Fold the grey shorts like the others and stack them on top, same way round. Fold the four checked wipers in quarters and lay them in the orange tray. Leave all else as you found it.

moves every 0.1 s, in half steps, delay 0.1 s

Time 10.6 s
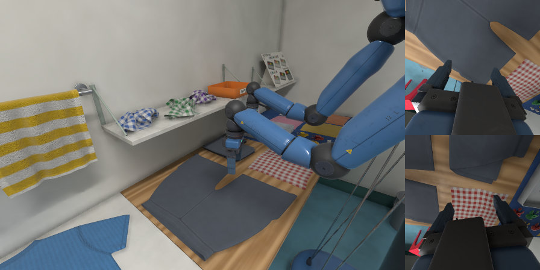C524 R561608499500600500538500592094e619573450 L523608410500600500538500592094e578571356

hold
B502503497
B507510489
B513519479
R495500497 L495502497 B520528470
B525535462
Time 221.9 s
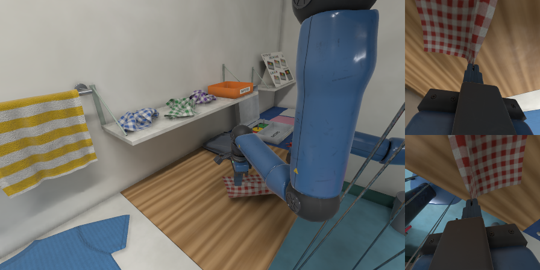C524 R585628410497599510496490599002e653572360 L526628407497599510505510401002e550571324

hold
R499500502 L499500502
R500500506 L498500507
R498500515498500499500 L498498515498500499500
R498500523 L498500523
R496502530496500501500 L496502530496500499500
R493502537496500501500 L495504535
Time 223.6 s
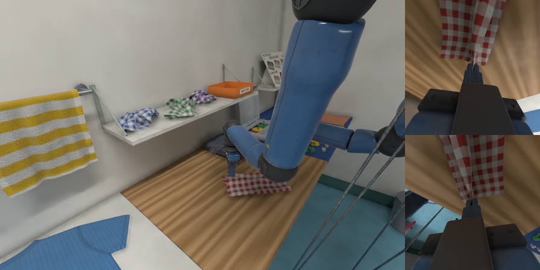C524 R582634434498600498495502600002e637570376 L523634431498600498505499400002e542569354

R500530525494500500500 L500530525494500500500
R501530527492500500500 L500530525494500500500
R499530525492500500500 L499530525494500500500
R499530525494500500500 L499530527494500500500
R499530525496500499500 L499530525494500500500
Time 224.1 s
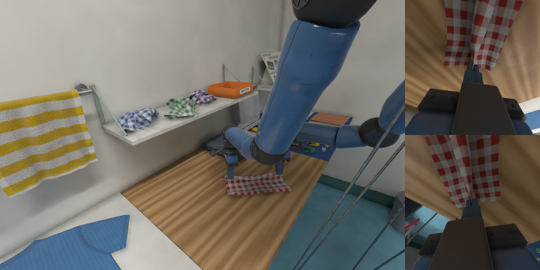C524 R582643441498600491495509599003e632566386 L522643438498600491505491401002e540564368

R498528523496500499500 L498528523494500502500
R499524519496498501500 L499524519496500501500
R500518515496500501500 L500518515498500499500
R500512508 L500512508
R501508504 L499506504498500501500
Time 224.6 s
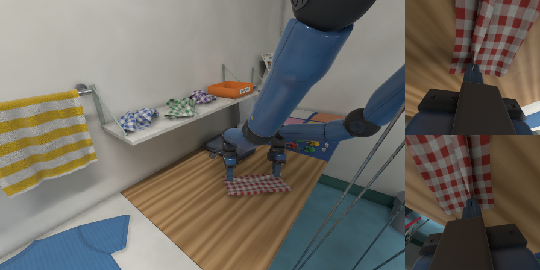C524 R581651447498599486495514599003e626561396 L522651444498599486505486401002e537556383

R501502502 L500502500
hold
hold
hold
R500500500500498500522 L500500500500500500522
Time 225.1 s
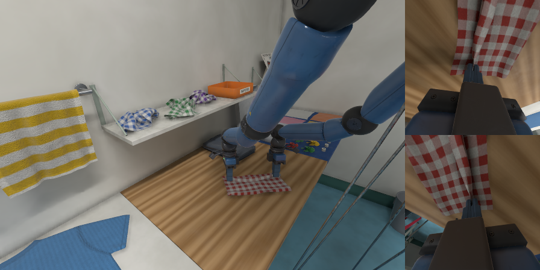C524 R581652448498599486495514599003e625560397 L522652445498599486505486401002e537554385

hold
hold
hold
hold
hold
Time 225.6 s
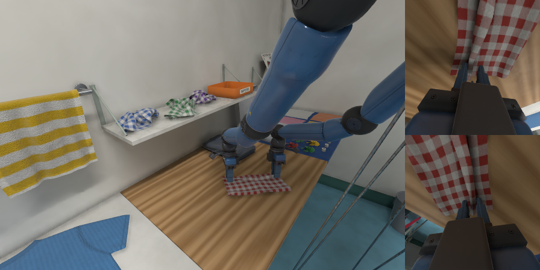C524 R581652448498599486494514599025e625560397 L522652445498599486505486401024e537554385

hold
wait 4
R501500504 L501498504
R501498510 L501496510
R498490517 L498490517
R499480521 L498482523
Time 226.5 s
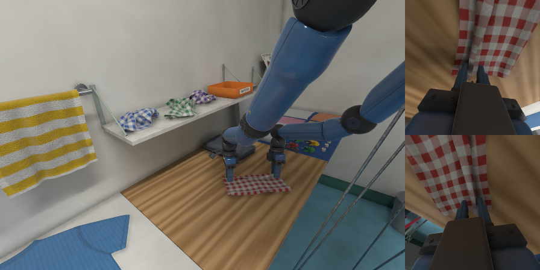C524 R581652449498599486494514599025e625560398 L522652446498599485505486401024e536553387

R498464517 L500466516
R500450508 L501450510
R501444502 L501444502502498499500
R500442500502496499505 L499442498504494501505
R501446498508486500500 L497444490509486502500
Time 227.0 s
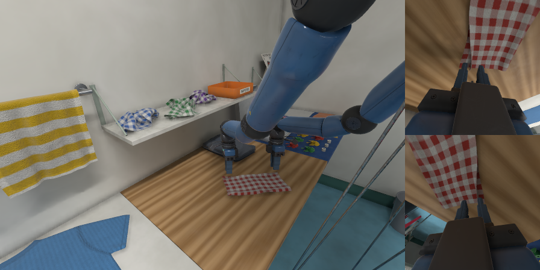C524 R581641453498599486494513599025e626560398 L522641450498599486506486401024e537555385

R503450495515480502508 L495448483513480501508
R506454490515478502500 L492456471515480500500
R507460486515480500503 L490462461515480502507
R507466481513482501500 L488466456513480503500
R507472479511484501503 L489470453511482501503
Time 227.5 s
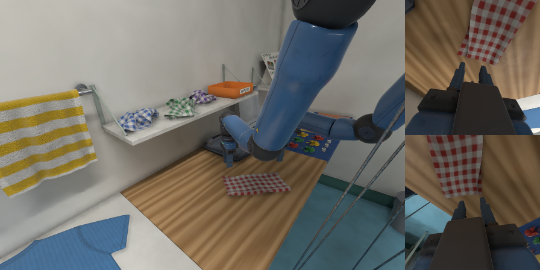C524 R582626451498600499476500597036e632566386 L520627443498600499524500403035e540566364

R507476479511484501500 L489476453511484501500
R505480482511486501500 L487482454511486501500
R505486482508490500500 L489486459508490500500
R504490484506492500500 L491490467504492501500
R504494491504494501500 L494494477502494501500
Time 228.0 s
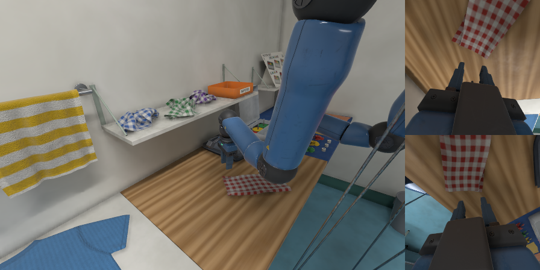C524 R584621446497600508465492593039e636569379 L517621432497600508536509407038e542570351

R503498495502496499500 L496498486502496499500
L499498496
R500500500
hold
hold
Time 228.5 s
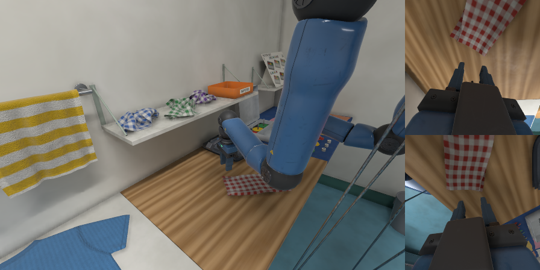C524 R585620444496599510461490592039e638569377 L516620428496599510539510408038e543571347

R499502498500502500500 L502504501500502500500
R499506498500504500496 L503508503500504500496
R500514500500506500500 L505514509500506500500
R500522500501508502489 L506520513500508500489
R500530500499512502500 L507528519499512502500
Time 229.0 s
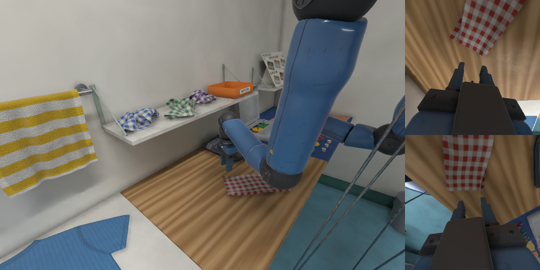C524 R584622444497599510464490593039e638569377 L517622429497599510536510407038e542570348

R499536498498514501482 L508536523499514502492
R498538501498516501500 L508540523500516500500
R498540501498516501492 L506540521500516500493
R500542500501516502500 L506540521500516500500
R500542500501516502495 L505542519498516501495
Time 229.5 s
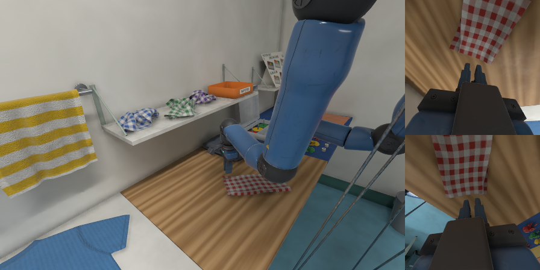C524 R584633444497600509479491597013e637569378 L519633436497600509522509403013e541569354

R500544500498516501500 L505542517499516502500
R499544502498516501495 L505544517501516502494
R499544502500516500500 L503544518500516500500
R499544502500512500500 L502544514498512501500
R497544505498506501500 L501544510498506501500
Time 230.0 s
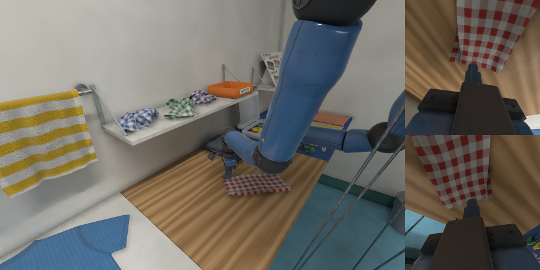C524 R584646444498600508494492599000e635568381 L520646441498600508506508401000e540566362

R499540513 L499542513
R501528527498500501500 L499528525499500498500
R498512540 L498510540
R498502546 L498502546
R498498548 L498498548
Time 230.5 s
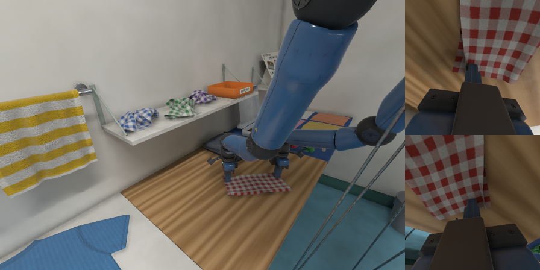C524 R583654450498600507495493600000e630565388 L520654447498600507505507400000e538562372

R497490544 L497490544
R499480535502500499500 L499480535502500501500
R499466521504500501500 L499468521
R500456506506500500500 L500456506504500501500
R501452498506500500500 L499450498506500500500
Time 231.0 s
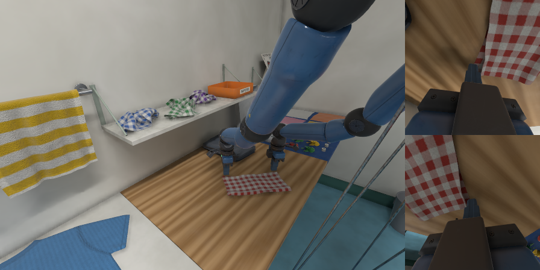C524 R583650461497600508495492600000e627562395 L519650458498600508505508400000e536556383

R500450494504500501500 L500450494506500500500
R500452492504500501500 L500452492506500500500
R499454490506500500500 L501454489504500501500
R501456487506500500500 L501456487504500501500
R502460483 L502460483504500501500
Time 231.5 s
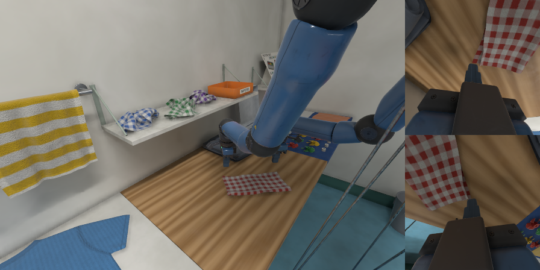C524 R583635459497599514495486599000e633566386 L519635456497599514505514401000e539563370

R501468481502500499500 L501466481504500501500
R500474485504500499500 L500474484
R501484489 L499484490502500499500
R500490494 L500492494
hold
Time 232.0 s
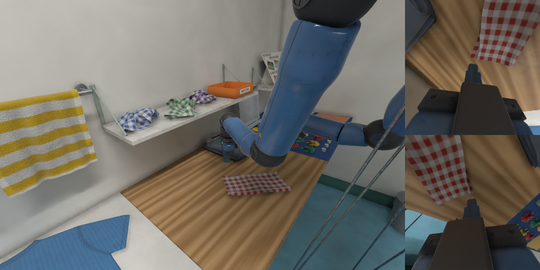C524 R583628455497599517495483598000e634568382 L519628452497598517505517402000e540566364

hold
R500500500 L500500500
hold
R500498500501500502510 L501498498500500500510
R500494500 L503494489
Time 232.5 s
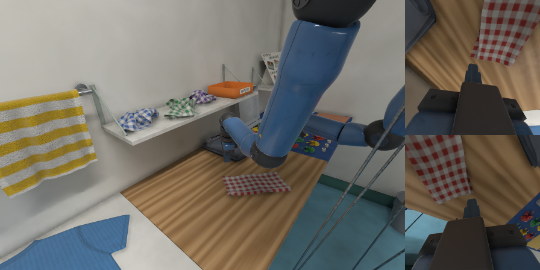C524 R583627455497599517495483598000e635568382 L519627452497598517505517402000e540566364

R500488500500500500534 L508488477500500500534
R499480498 L514478459
R501472498500500500534 L517472448500500500540
R501476498 L515478455500500500529
R500484500 L511486470
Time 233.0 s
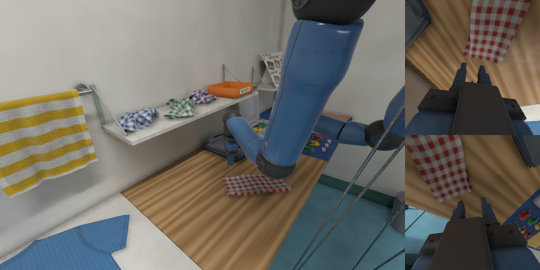C524 R583622455496599517495483598044e635568382 L523622442497598517505517402036e542569355

L505492486
hold
hold
hold
L500500500
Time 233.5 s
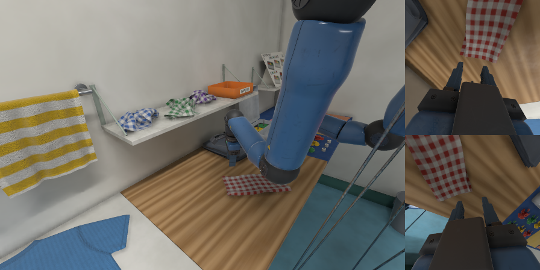C524 R583621455496599517495483598045e635568382 L523621439497598517505517402044e543570352

R501506498e500510500 L502508499e501508502
R501522498e500524500 L502522499e500524500
R500538500e500536500 L500536500e500536500
R500548500e500540500 L498548501e500540500
R500550500e500540500 L498550501e500540500
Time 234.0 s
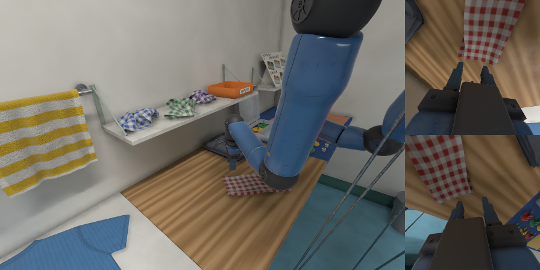C524 R583628455496599517495483598045e635572382 L524628439497598517505517402044e543574352

R500542500e500540500 L500542500e500540500
R500538500e500540500 L502538499e500540500
R500536500e500540500 L502538499e500540500
R500540500e500540500 L500540500e500540500
R500538500e500540500 L500538500e500540500
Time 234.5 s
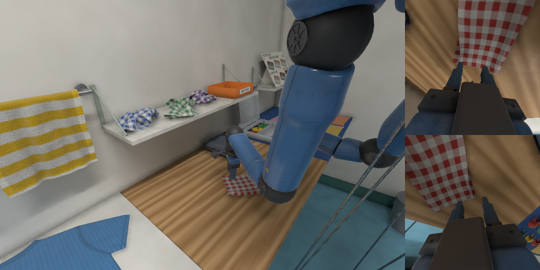C524 R583640455496599517495483598045e635584382 L524640439497598517505517402044e543586352

R500528500e500540500 L500528500e500540500
R500514500e500526500 L500512500e500526500
R500502500
hold
hold
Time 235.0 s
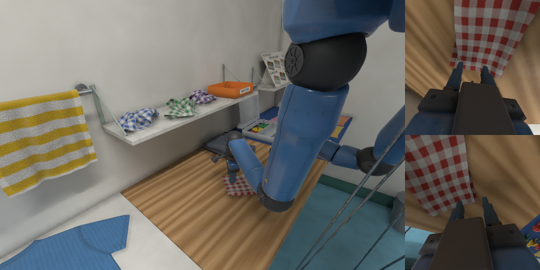C524 R583645455496599517495483598045e635592382 L523645440497598517505517402044e543593352

hold
hold
B500498503
B500493510
B501488518
B501483525
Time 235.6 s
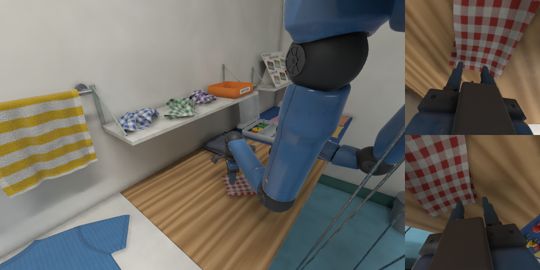C524 R582645455496599517494483598045e635592383 L523645439497598517506517402044e544593351

B501477533
B502472540
B502468547
B503465554
B503461559
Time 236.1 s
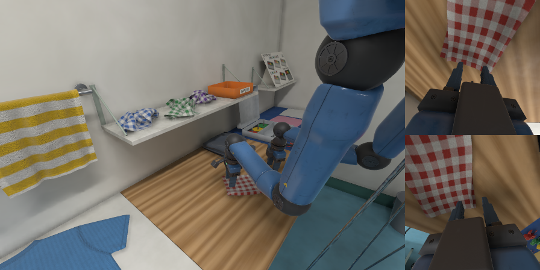C524 R578645456494599516481483597045e640592392 L521645431494598516519517403044e554593348

B504458564
B504455569
B505452573
B505450576
B505448578
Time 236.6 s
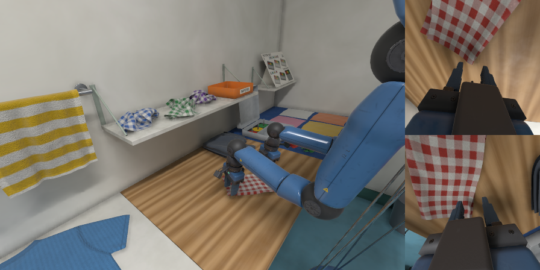C524 R568645454490599514457483589045e644592408 L520645416490598514543517412044e572593344

B505447579
B505447580
B506447581
B506448580
B505449577
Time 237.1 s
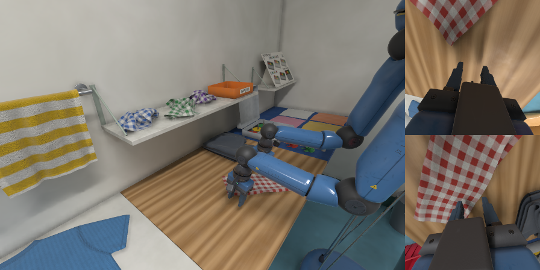C524 R558645450486599510432483571045e644592430 L523645399486598511569517429044e596593346

B504451575
B504452572
B504455569
B504458564
B503461559
